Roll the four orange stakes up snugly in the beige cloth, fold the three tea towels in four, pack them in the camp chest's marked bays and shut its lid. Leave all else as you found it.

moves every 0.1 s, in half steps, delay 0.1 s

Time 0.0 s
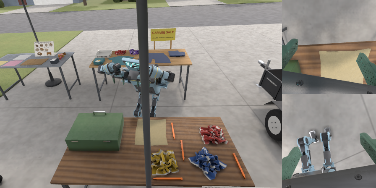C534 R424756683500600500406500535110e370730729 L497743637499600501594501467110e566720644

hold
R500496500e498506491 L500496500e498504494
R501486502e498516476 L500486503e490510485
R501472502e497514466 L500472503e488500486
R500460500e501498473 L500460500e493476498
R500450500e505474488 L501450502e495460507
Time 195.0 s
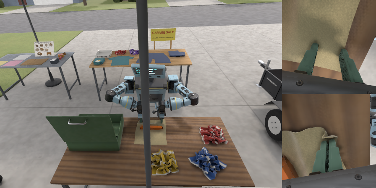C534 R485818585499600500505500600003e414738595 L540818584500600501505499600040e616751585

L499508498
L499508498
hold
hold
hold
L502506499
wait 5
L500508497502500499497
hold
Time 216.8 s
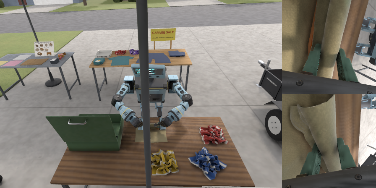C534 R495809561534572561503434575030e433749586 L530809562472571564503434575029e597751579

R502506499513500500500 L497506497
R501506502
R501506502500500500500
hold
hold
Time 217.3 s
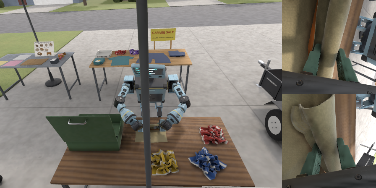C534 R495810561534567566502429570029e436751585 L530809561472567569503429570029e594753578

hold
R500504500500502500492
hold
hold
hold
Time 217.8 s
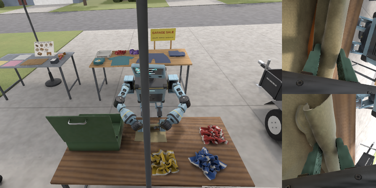C534 R495810561534566566503429570027e435751585 L530809561472567569503429570029e594753578

hold
L499506498498500501500
R502504499498500501500
hold
hold
hold
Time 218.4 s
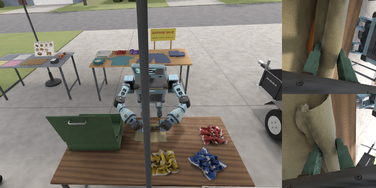C534 R495810561534567566503429570027e435751585 L530809561472566570503428570029e594753578

hold
hold
hold
hold
hold
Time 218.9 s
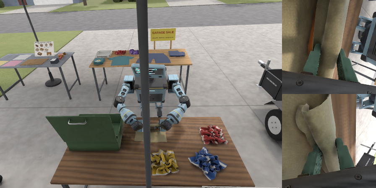C534 R495810561534567566503429570027e435751585 L530809561472566569503428570029e594753578

hold
hold
hold
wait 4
R502500499 L499502496
R502494496 L499496496
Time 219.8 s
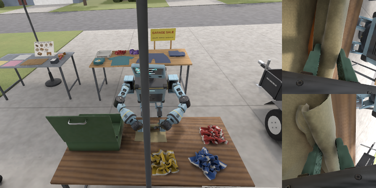C534 R495810561534567566503429570027e435751585 L530809561472566569503428570029e594753578

R500490494 L498492494
R502488496 L499488496
hold
R502496499 L499496498
hold
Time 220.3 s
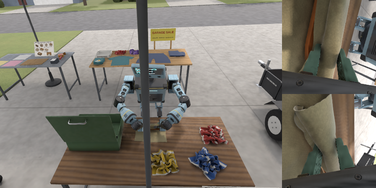C534 R495808560534567566503429570027e436750585 L530807560472567569503429570029e594752578

R502500499
hold
L499500498497500500500
R502500499489500499500 L499500496487500500500
R500500494476500500500 L499500496476500502500e525470505
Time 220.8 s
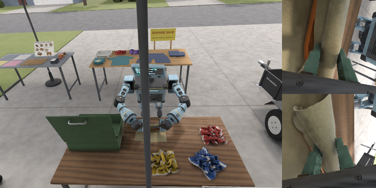C534 R495808560534569564503431572027e435749586 L530807560473569567503431572029e595751578

R500500494469500500500 L498498494467500502500
R500500494464500502500 L499500493464500502500
R501504492462500501500 L501504492463500503500
R501506492462500501500 L501506492462500501500
R499506493463500500500e473464515 L501506492462500501500
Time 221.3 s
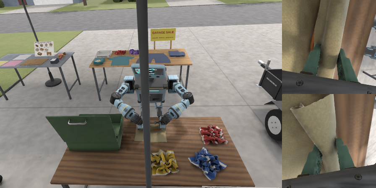C534 R495809558532587538504458591027e425740589 L530808558471586541503458591029e604742581

R499504493464500502500 L498504491463502503500
R499506496464500502500 L499506493464502502500
R500510497467500502500 L502508496467500502500
R499510498470500499500 L500510497469500503500e519474513
R500512500474500501500 L500510500473500502500
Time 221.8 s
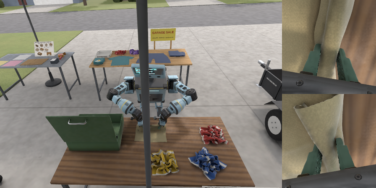C534 R495810557531595509505489599027e419731594 L529810557470594512504489599029e610735585

R500512506480500501500 L500508503480502501500
R499514508487498500500 L500508506487502500500
R499514511 L499506508493500501500
R500512513 L501502510
R500510513e507494499 L501500510
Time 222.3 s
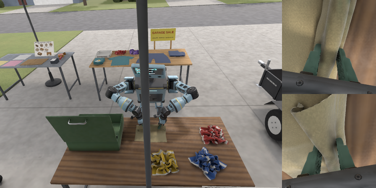C534 R495811558531595498504501600027e418728596 L530812559469595502504499600029e612733586

R499510511e507494499 L499500508
Re502500499
L498498501
hold
hold
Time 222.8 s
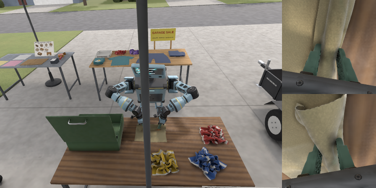C534 R495812560531595498504500600027e418727596 L530812560469595502504499600029e613733586

hold
R500508503501502502523 L499496498500500500521
R500506503 L499494498
hold
R499500498
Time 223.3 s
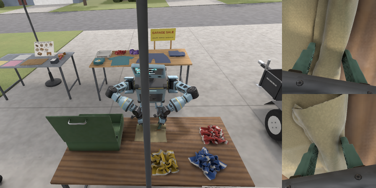C534 R495812560531595498505500600050e418727596 L529812560469595502504499600050e612732586

hold
R500498500 L501500502
R500490500 L501492502
R500480500 L500480500
R500468500 L500468500
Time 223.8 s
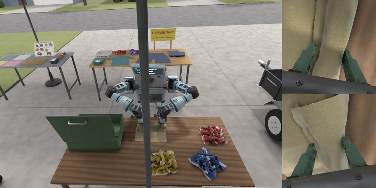C534 R495810560531595499505500600050e418726596 L530810560469595502504499600050e613731587

R500460500 L500462500
R500458500 L500458500
R500458500 L500456500
R499464498 L500464500
R500476500 L500474500
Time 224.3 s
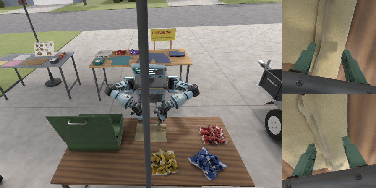C534 R495800560531595498505500600050e417723598 L530800560469595502504499600050e614728588

R500486500
L499496498
R500500500
hold
B501500500
B510500500
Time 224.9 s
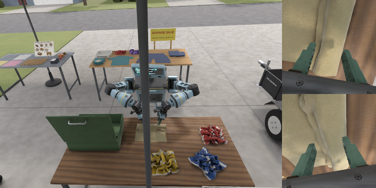C534 R495798560531595499505500600050e416721599 L529797560469595502504499600050e614726589

B525500500
L500504494 B539500501
B544500501
B539500501
B525500501
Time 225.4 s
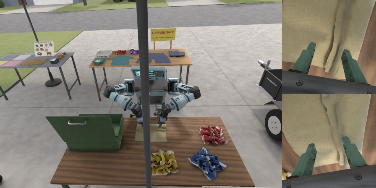C534 R494798545531595499505500600050e416721585 L529797545469595502504499600050e614726575

hold
hold
hold
hold
hold
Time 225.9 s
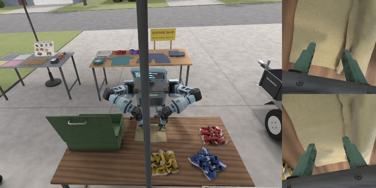C534 R494797540531595499504500600050e415721578 L529797540469595502504499600050e614726569

hold
hold
R502502509500500503540 L505498496502494499460
R507504518 L509496489502486496460
R513506528500500506500 L514494485503478492460
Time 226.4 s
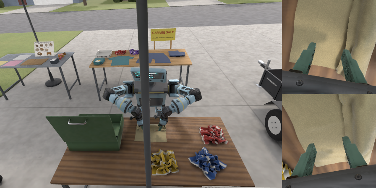C534 R495798541530596499504500600063e416721578 L530797539470595502501498600034e614726569

R516506534499500508500e519492494 L520490483505474490473
R517506538501500510500e515500493 L521490482505472490500
R517508538502500509500e518498493 L520492480505470490500
R517508538502500509500e525486495 L520490480505470490500
R517506538499500508500e527486495 L520490480505470490500
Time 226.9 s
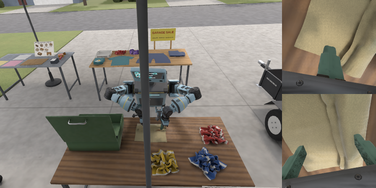C534 R499800550522597499504500600090e421718577 L535795534478598500475495597000e612722570

R517506538499500508500 L523490480504470489500
R516508537501500510500e525496492 L521492482504472489500
R516508534501500510500e522504489 L517492483505472490500
R515508532501500510500e525502489 L513494484505470490500
R513506528501500507500 L505496485503470492500e488506492
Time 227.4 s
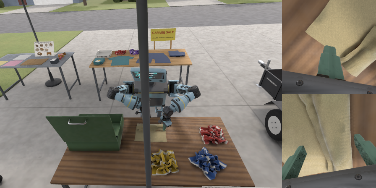C534 R504802560514599499505500600090e428717574 L540793529488599500449494586000e608719570

R514504522501500507500 L497500487502470493500e484512487
R513506515500500506500 L488508489503470495500e474504488
R511504509500500506500 L478510493502470496500
R510504505501500504500 L472514495500470497500
R510504502501500504500 L469514495499468496500
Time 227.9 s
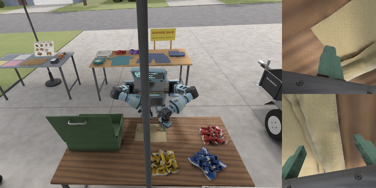C534 R507803564508600499505500600090e434716573 L538793526493600500429495570000e603720567

R508504501501500504500 L466516495500468497500
R508504501500500506500 L464516494500470497500
R508504501 L465516496502470496500
R510504499500500503500 L466514497502470496500
R510504499501500504500 L466516497500468497500
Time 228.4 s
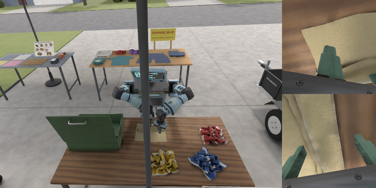C534 R509804565504600500505500600090e439716572 L529798525497600500411497546000e592720564

R508504501500500506500 L468514496500470497500
R506504500 L473512497500476497500
R504502499500500503500 L479508497500482497500
hold
L497502500
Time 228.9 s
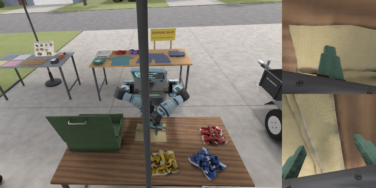C534 R511805564500600500505500600090e443716571 L520801524500600500402500522000e582722563

hold
hold
R500504500 L494504500500498500500
R500508500 L489508499
R500512500 L483514499500496500500
